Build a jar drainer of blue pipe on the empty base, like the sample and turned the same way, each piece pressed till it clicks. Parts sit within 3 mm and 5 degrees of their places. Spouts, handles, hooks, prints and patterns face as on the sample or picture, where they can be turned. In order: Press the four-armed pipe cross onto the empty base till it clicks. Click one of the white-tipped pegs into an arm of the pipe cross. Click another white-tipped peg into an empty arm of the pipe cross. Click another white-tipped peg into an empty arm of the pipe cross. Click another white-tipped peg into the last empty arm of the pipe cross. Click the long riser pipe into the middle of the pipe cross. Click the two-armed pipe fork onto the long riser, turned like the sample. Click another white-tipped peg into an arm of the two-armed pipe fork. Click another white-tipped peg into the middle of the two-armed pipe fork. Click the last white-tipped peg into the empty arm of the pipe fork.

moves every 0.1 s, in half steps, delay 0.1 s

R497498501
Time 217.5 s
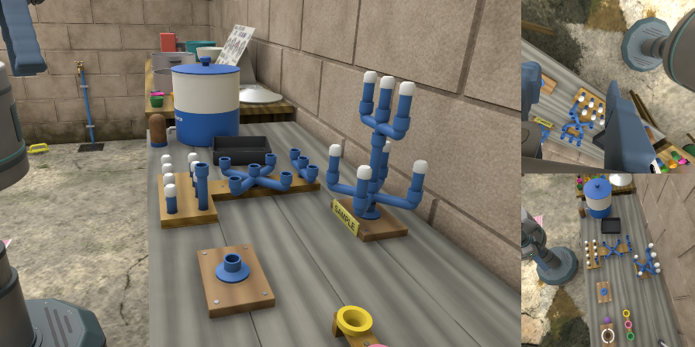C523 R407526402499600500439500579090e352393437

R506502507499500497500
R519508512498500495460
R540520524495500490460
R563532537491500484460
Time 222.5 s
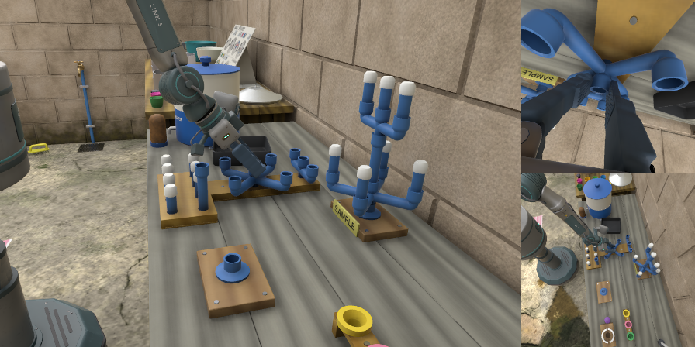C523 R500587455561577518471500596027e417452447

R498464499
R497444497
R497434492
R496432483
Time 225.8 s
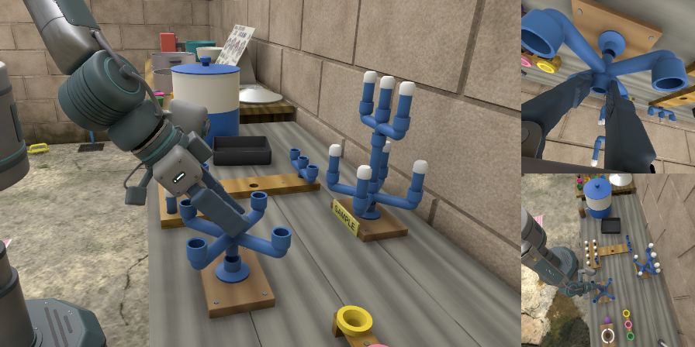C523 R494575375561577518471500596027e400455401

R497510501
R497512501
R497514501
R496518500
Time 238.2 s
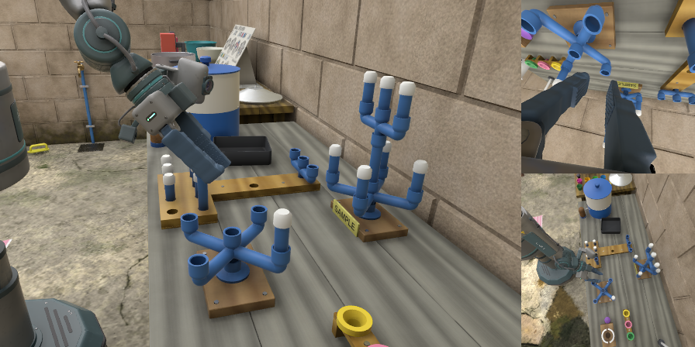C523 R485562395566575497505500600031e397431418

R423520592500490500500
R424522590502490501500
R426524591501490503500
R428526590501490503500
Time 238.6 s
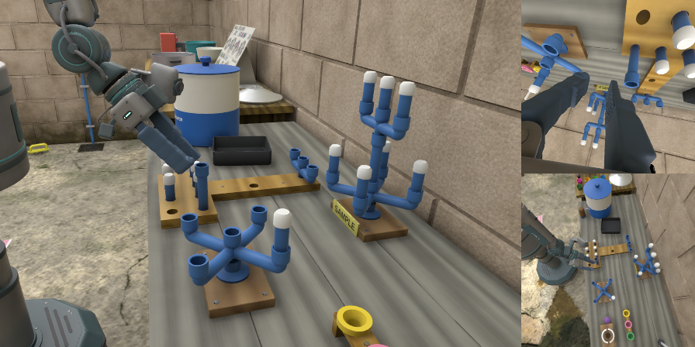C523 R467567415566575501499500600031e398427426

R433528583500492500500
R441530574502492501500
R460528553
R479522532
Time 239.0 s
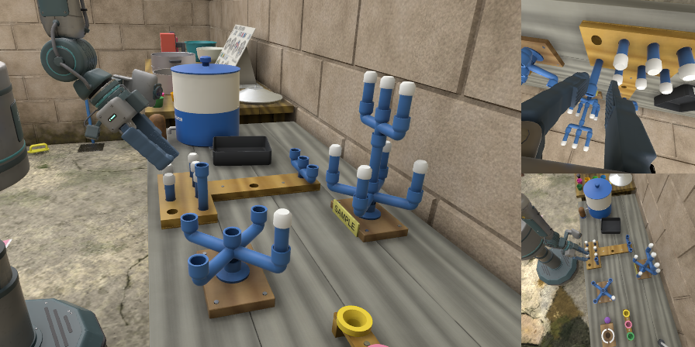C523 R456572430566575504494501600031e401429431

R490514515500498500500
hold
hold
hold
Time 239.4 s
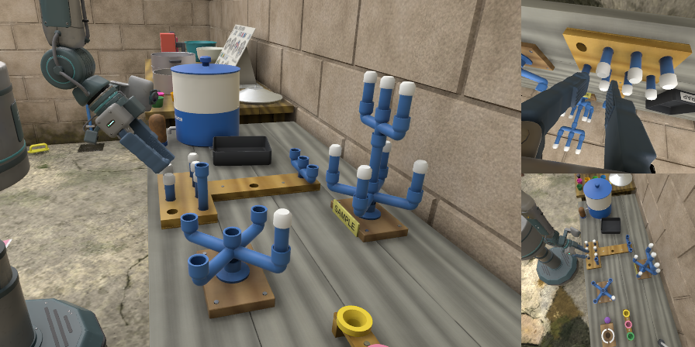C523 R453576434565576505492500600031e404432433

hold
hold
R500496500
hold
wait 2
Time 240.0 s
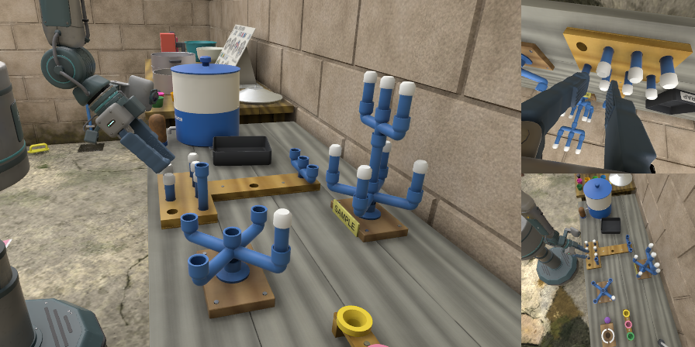C523 R454575434565576505492500600031e403432433

R503512499
R506528500
R509540499
R511540500
R509534499
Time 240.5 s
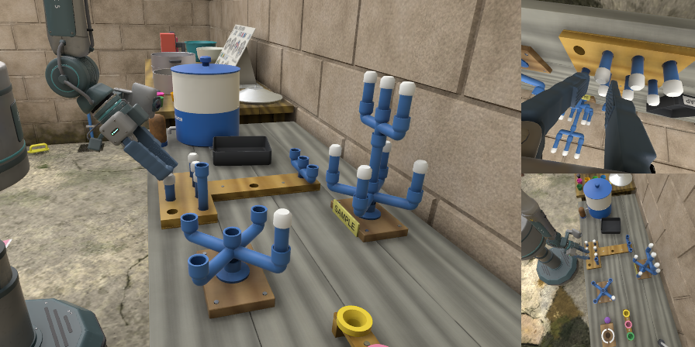C523 R455580434565576505492500600031e406437432

R505524498
R501510498
hold
hold
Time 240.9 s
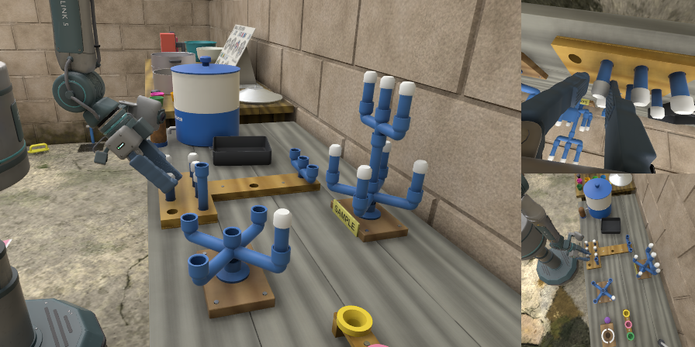C523 R457586434565576505492500600031e409442431

R497496501500500500469
hold
hold
hold
hold
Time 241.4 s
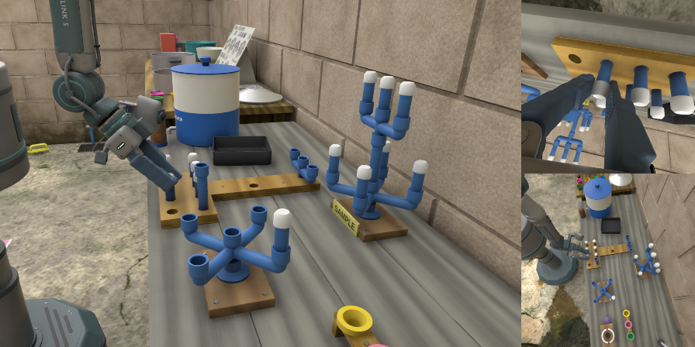C523 R457586434565576505492500600023e409442431

hold
R498488499
R498472499
R499456497
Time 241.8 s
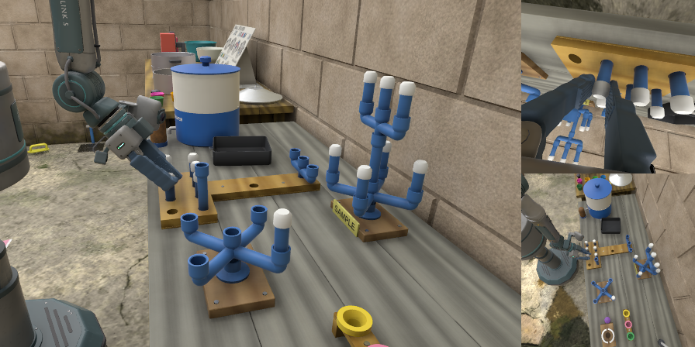C523 R457585434565576505492500600023e408440432

R501446492500504500500
R505442481501506498500
R511442468500508500500
R514448454500508500500
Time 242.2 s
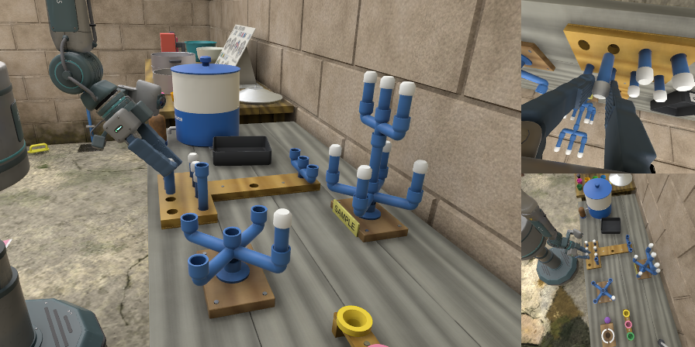C523 R458575431566575503495500600023e402431432

R521454442500508500500
R526460429500508500500
R528464417500510500500
R533466405498512499500
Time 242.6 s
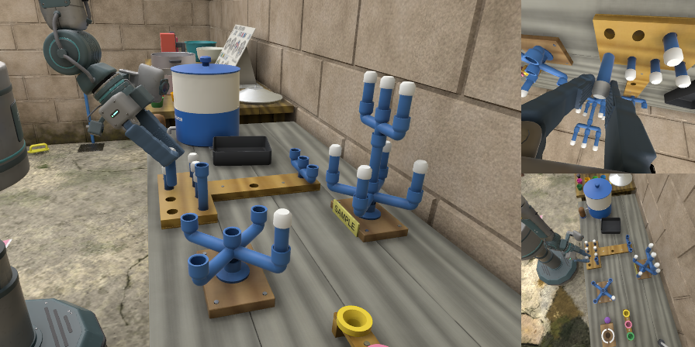C523 R462567420565576500500500600023e397426428

R536472398498512499500
R537476394498514499500
R538480392500514500500
R538482392500514500500
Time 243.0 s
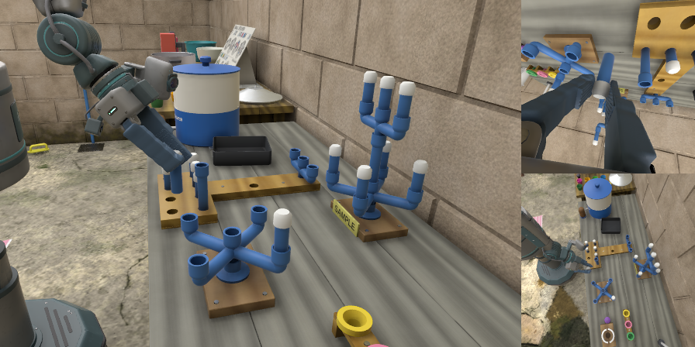C523 R471561398565576494509500600023e393426418

R539484391498512499500
R538486392498512499500
R538488392499514497500
R536492396499514497500
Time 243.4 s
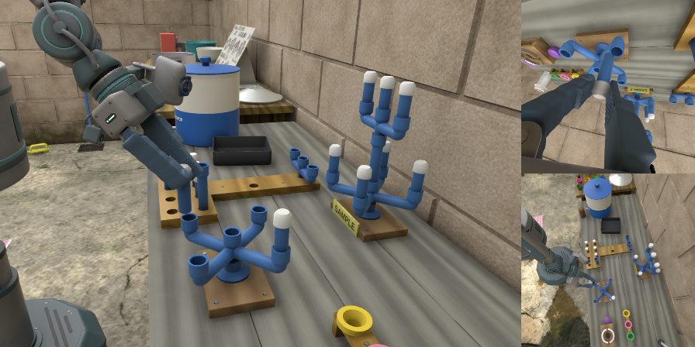C523 R479559375564576489517500598023e393431410

R533498404498512499500
R526504422498508499500
R517510451498506499500
R508510475
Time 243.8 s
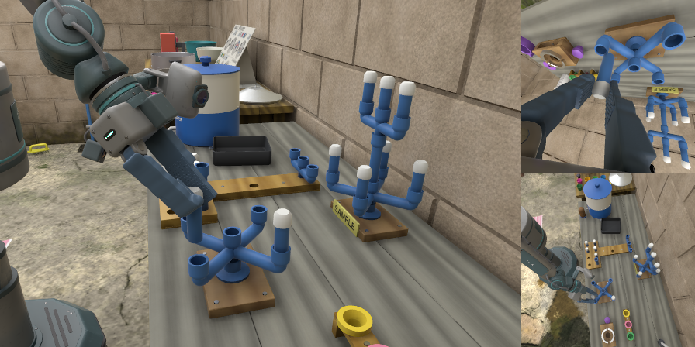C523 R486560357563576484524500597023e394439404

R501504492
hold
hold
hold
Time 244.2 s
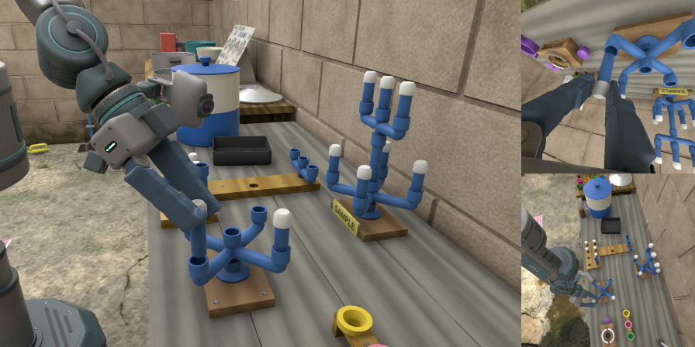C523 R486561355563575482526501597023e394440403

hold
hold
R494498504
hold
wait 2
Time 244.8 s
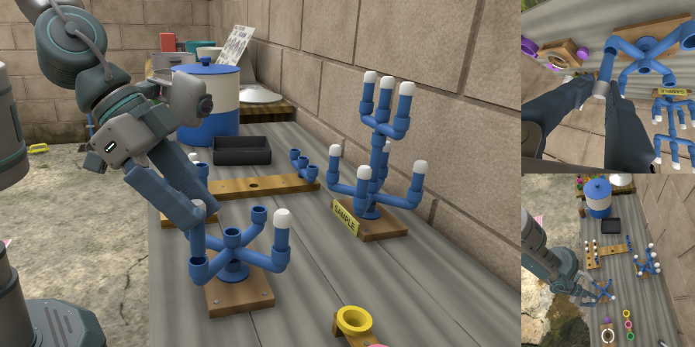C523 R486561355563576483526501597023e394440403

R497502501503500499500
R496506500504500500500
R496510500
R496510500
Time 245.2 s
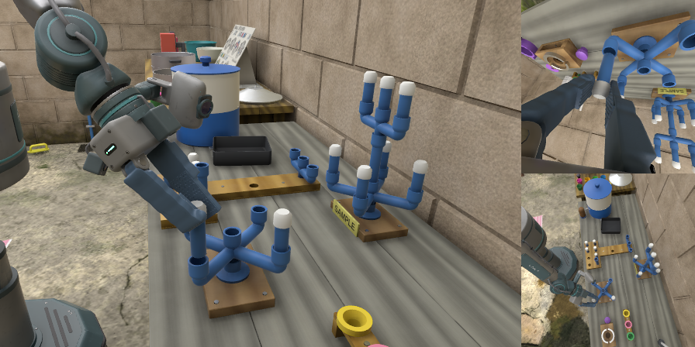C523 R486563355563576484526499597023e394441402

R497510501
R497510501
R497516501
R497522503
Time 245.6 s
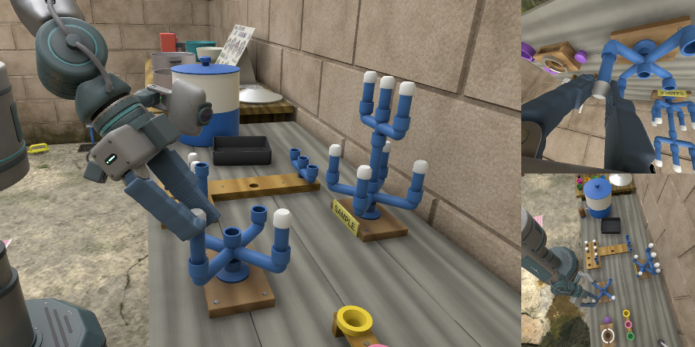C523 R486565355563576484526499597023e395443402

R497524501
R497522501
R497524503
R497528503
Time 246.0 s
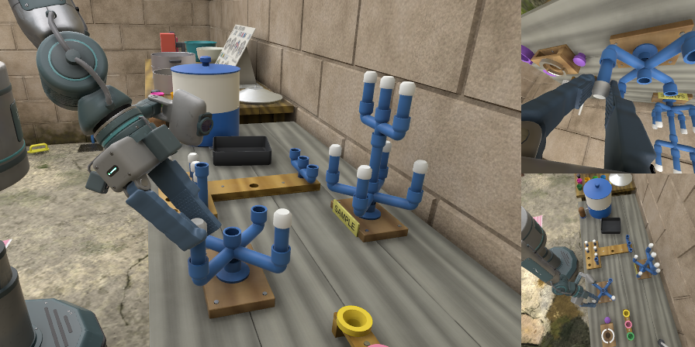C523 R486568355563576484526499597023e396446401

R497530503
hold
R497528501
hold
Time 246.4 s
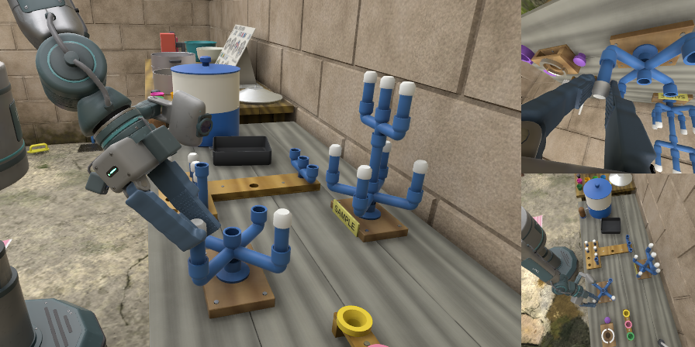C523 R486568355564575483526500597023e397446401

hold
R497520501
R497512501
R497506501
R497500503502500501510
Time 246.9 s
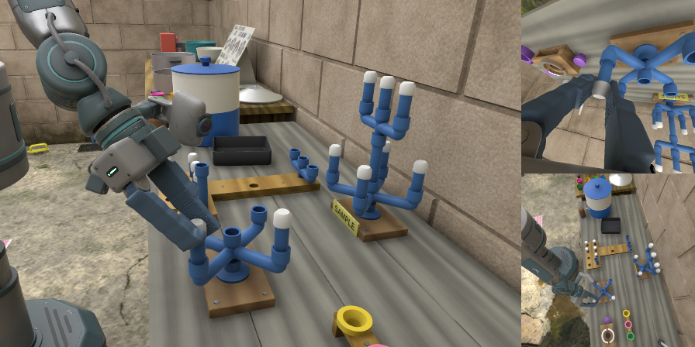C523 R486568355564575483526500597023e396446401

R497498503502500501509
hold
hold
R495494502
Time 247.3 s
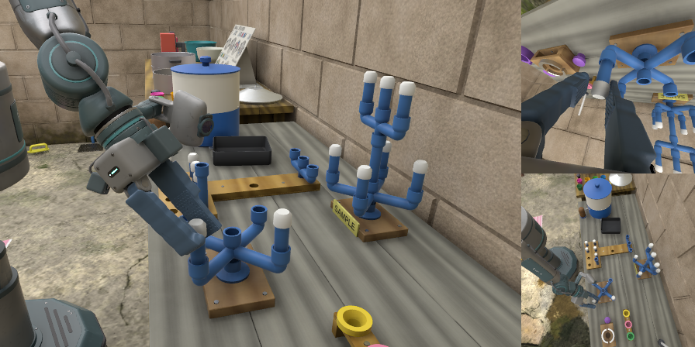C523 R486569355563576484526499597032e396446401

R491480505
R486466508
R483454511
R480456514500498500500
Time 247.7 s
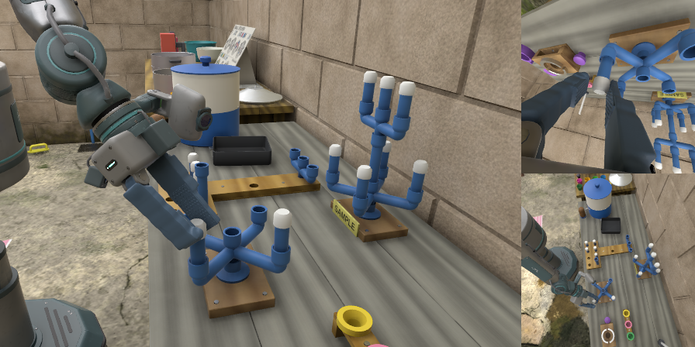C523 R485565356563576484526499597032e395443402

R478464528500496500500
R472478549500494500500
R465490574500492500500
R458498591500492500500
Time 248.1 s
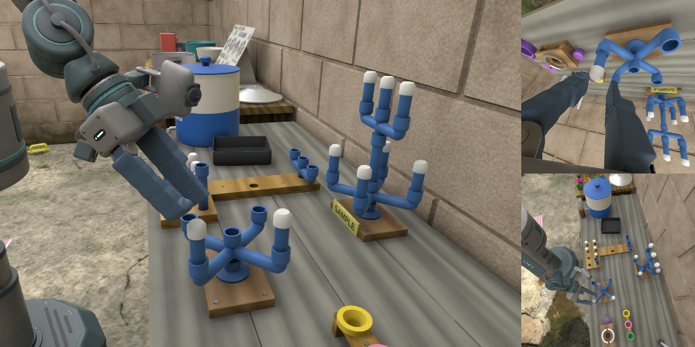C523 R481559361564576485523499597032e392435405

R455506603500490500500
R456510607500490500500
R458512606500490500500
R458512606500490500500
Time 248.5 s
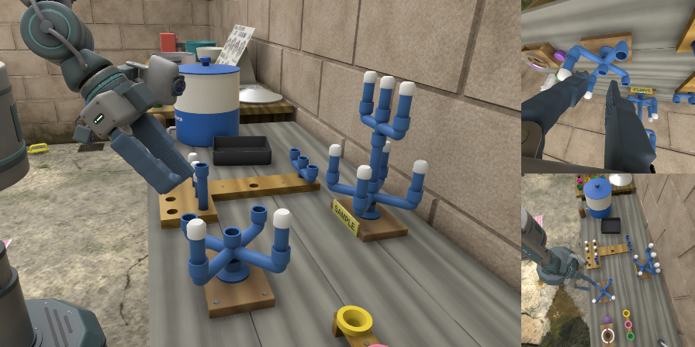C523 R473560381564576489517500598032e391428413

R458516606500490500500
R458516606500490500500
R458518606500490500500
R458518606502490501500
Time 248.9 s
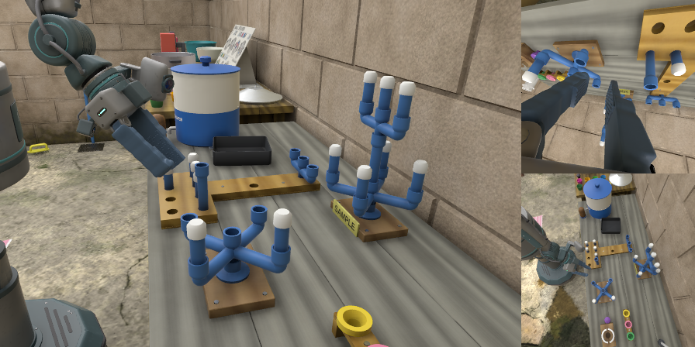C523 R465563402565576492511500599032e393424421

R459518604502490501500
R461518605500490500500
R461522605500490500500
R461524605501490498500
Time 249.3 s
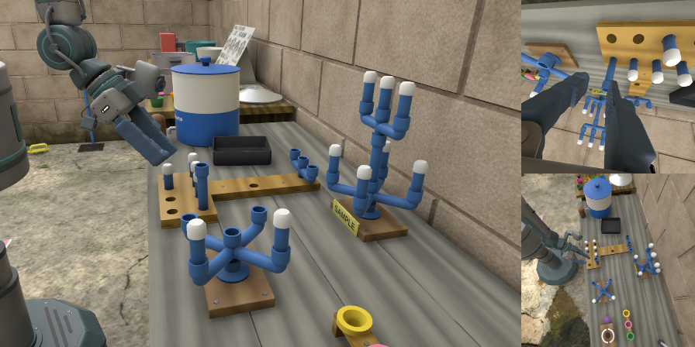C523 R456567426565576497504501600032e399425434

R465526596501490498500
R472526583500490500500
R481524559
R491520535502496501500
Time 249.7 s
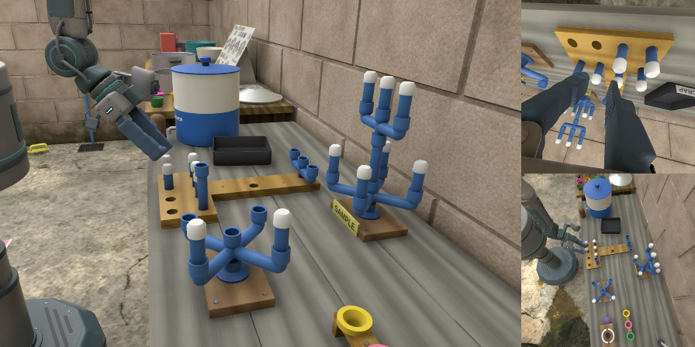C523 R451572443566576501498501600032e404429443

R494512515
hold
hold
hold
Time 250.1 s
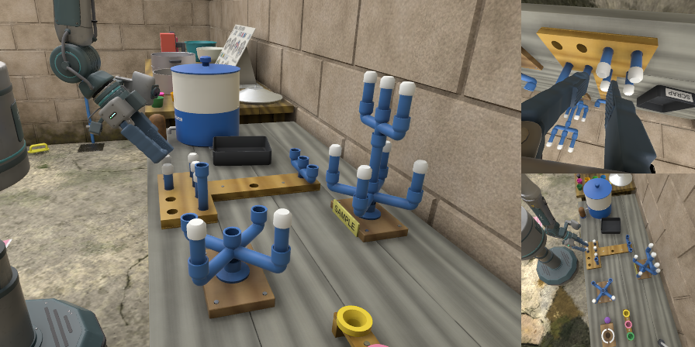C523 R450576448565576502496500600032e406432446

hold
hold
R501496498
hold
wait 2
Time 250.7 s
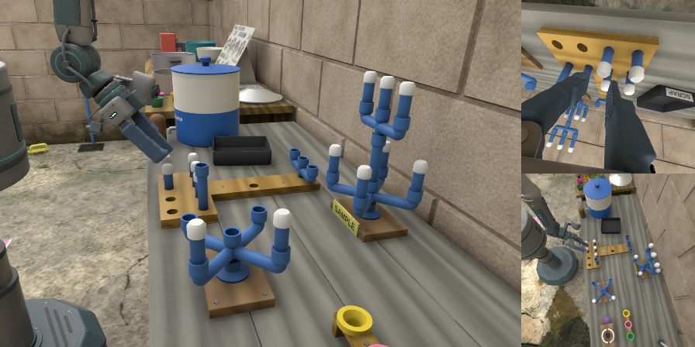C523 R450575447565576502496500600032e406431446

R502512501
R504528500
R509540499
R511540500
R509534499
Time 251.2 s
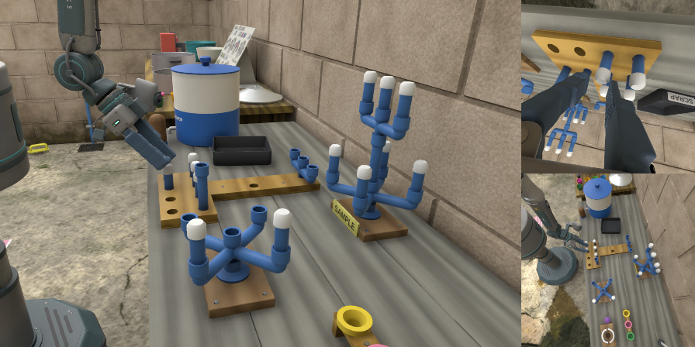C523 R452582447565576502496500600032e410439445

R505524498
R501510498499500497500
hold
hold
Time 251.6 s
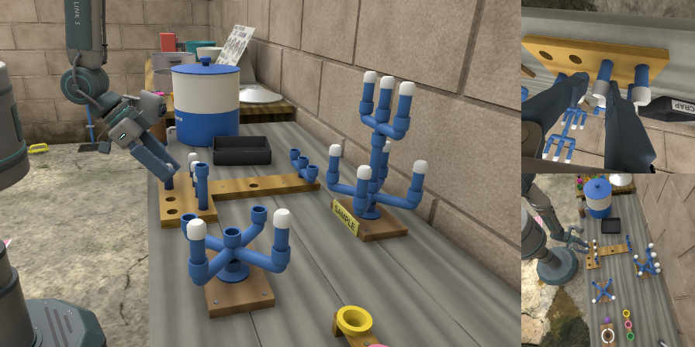C523 R453586447566576502496500600032e412442445

R498498499500500500468
R498498499
hold
hold
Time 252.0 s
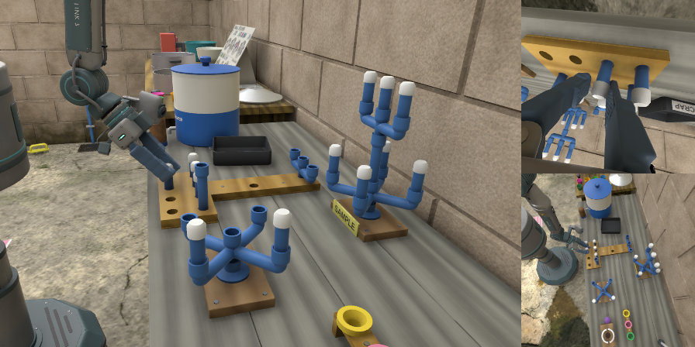C523 R453586447566575502496501600024e412443445

hold
hold
R497494501
R497480501
R498460499
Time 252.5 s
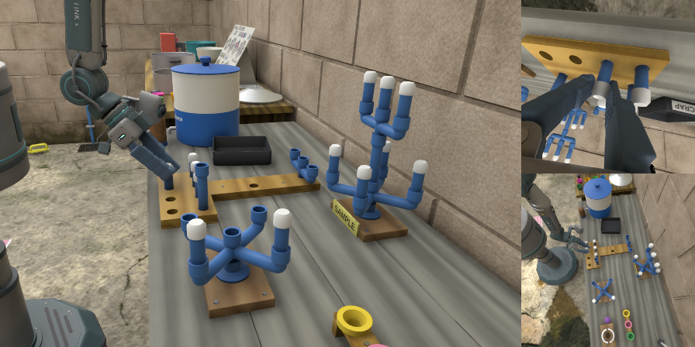C523 R453586447566575502496501600023e412443445

R501438498
R505426493500502500500
R509422488
R516426481500502500500
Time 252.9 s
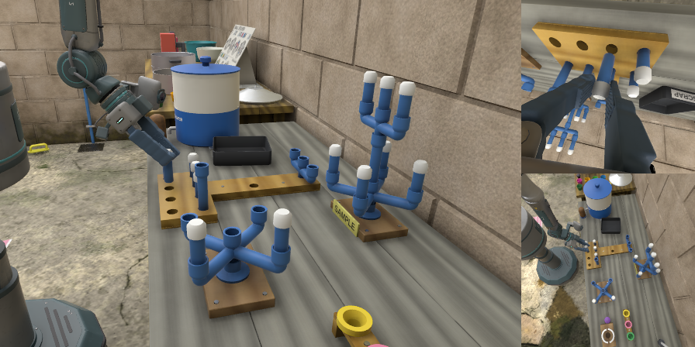C523 R454574446566575502497501600023e404428445

R523434475
R529442469500502500500
R534450462
R539456455500502500500
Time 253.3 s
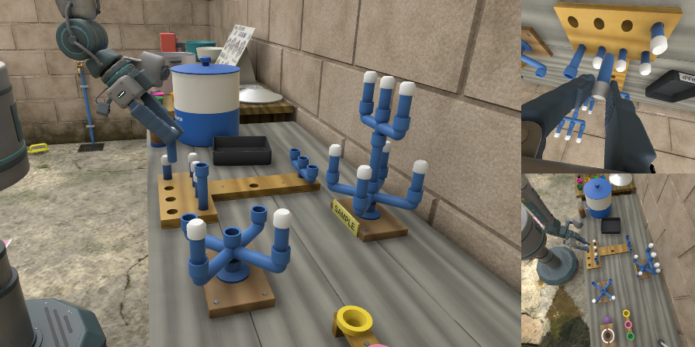C523 R459561441565576501498500600023e395419443

R546462449
R552468443501504498500
R560474435
R564480430
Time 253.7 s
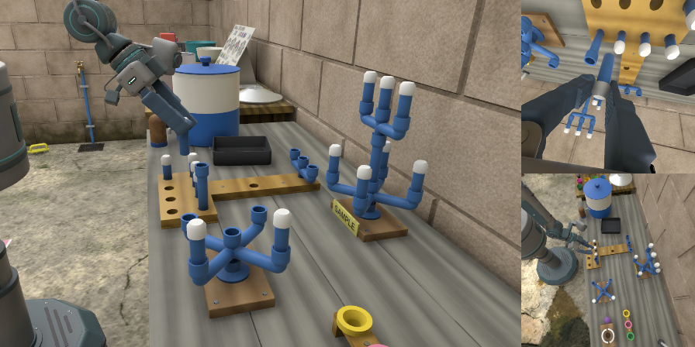C523 R469555430566575500500500600022e393418437

R570486424498502499500
R574490420498504499500
R578494417500504500500
R577498414500504500500
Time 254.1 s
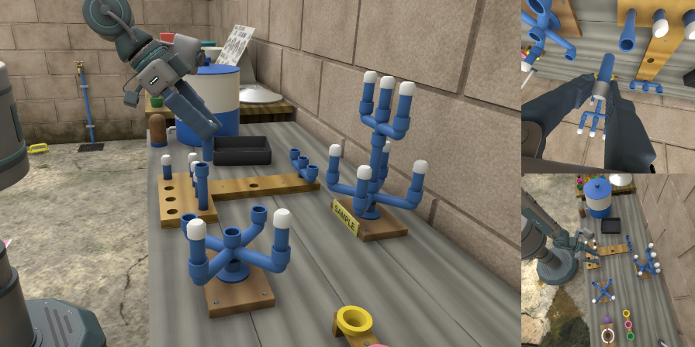C523 R483553416566576499501500600022e395421432

R573504417498504499500
R569510424
R558518439
R544524453501502498500
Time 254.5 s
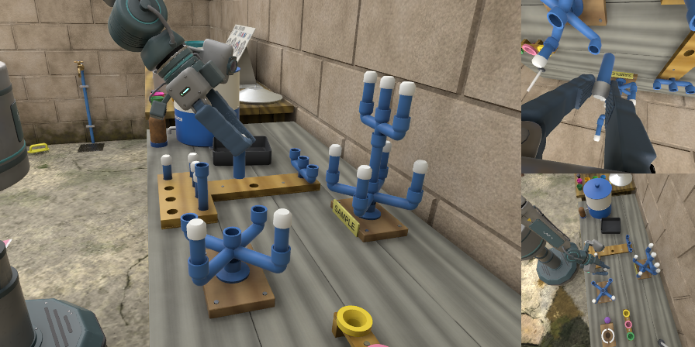C523 R498554399565576498503501600022e400431424

R526528472
R512526485
R503516497498502499500
R500504500
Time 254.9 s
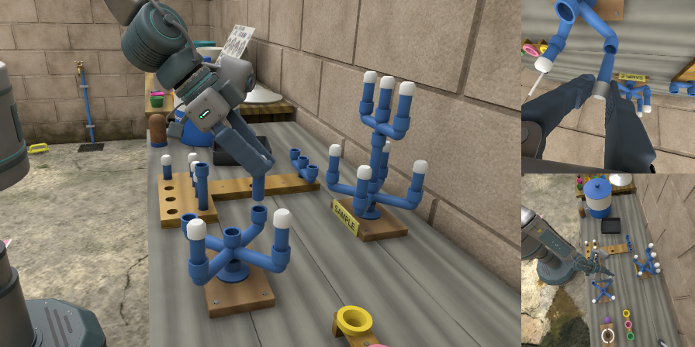C523 R505560392565576497504500600022e404440420

R497498503500500500500
hold
hold
R496504500
